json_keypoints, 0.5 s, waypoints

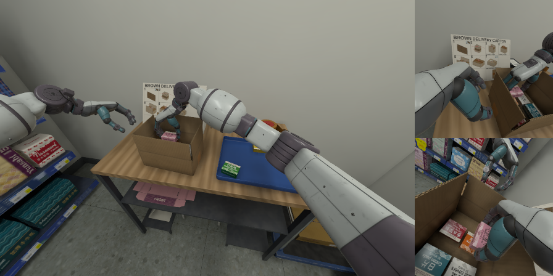R 807 158 110, -2 -3 -100, 28 96 -4, 71, tips 21 11 153, 30 103 155, 6 104 155. L 804 347 181, -16 -62 -77, -97 25 0, 55, tips 22 -21 153, 29 -96 154, 5 -96 154. Base. Camera 226 -5 535, 79 -4 -61, -6 -100 0
{"right": {"points": [808.8, 161.7, 229.4, 793.8, 114.0, 111.2, 819.7, 201.7, 107.9], "thumb": [21.2, 11.5, 153.3], "index": [29.7, 103.2, 154.6], "middle": [5.7, 103.6, 154.7]}, "left": {"points": [823.2, 421.6, 272.9, 767.7, 356.7, 180.7, 840.0, 337.9, 180.7], "thumb": [21.6, -20.6, 153.0], "index": [29.5, -95.5, 154.3], "middle": [5.5, -95.8, 154.1]}, "base": [0.0, 0.0, 0.000]}

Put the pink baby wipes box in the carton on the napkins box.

{"right": {"points": [808.0, 161.8, 185.8, 795.5, 121.4, 67.2, 817.2, 194.7, 64.6], "thumb": [22.2, 23.3, 153.4], "index": [29.2, 95.0, 153.8], "middle": [5.9, 99.6, 154.3]}, "left": {"points": [823.0, 422.2, 272.5, 767.6, 357.3, 180.3, 839.7, 338.5, 180.3], "thumb": [21.8, -20.5, 153.0], "index": [29.5, -95.0, 154.1], "middle": [5.5, -95.9, 154.1]}, "base": [-0.1, 0.1, 0.000]}
